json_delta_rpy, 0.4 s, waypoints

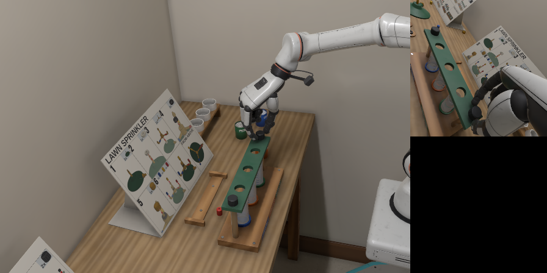R 558 -22 181, 0 -1 -100, 77 64 0, 14, tips 11 42 177, 32 90 178, 10 64 99, -14 59 89, -31 58 80. Base. Camera 147 1163 1046, 38 -73 -57, -91 -40 -9

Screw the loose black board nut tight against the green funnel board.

{"arm": {"position": {"x": 0.2, "y": 0.1, "z": -0.2}, "grip": 0.00, "thumb": {"thumb_x": 0.3, "thumb_y": 18.2, "thumb_z": -1.0}, "index": {"index_x": 2.7, "index_y": -17.7, "index_z": -3.0}, "middle": {"middle_x": 0.0, "middle_y": -0.1, "middle_z": -0.9}, "ring": {"ring_x": 0.0, "ring_y": 0.0, "ring_z": 0.2}, "little": {"little_x": 0.4, "little_y": 0.0, "little_z": 0.0}}, "base": {"forward": 0.1, "left": 0.1, "turn_left": 0.0}}
